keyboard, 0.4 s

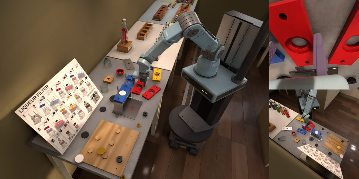R 73 813 898, 1 100 1, 94 -1 -35, 67. Base. Camera 1689, 1 69 72, 100 -1 0

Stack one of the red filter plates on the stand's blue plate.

> f9 s1
